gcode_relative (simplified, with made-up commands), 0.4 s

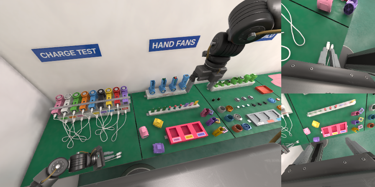R 416 -358 479, 0 0 -100, 1 -100 0, 110. L 292 152 59, 17 -67 -72, -97 -24 0, 12. Base. Camera 127 -14 838, 64 -12 -76, -18 -98 0

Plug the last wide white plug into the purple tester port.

T2 G91 G1 X0.0 Y-0.2 Z-3.3
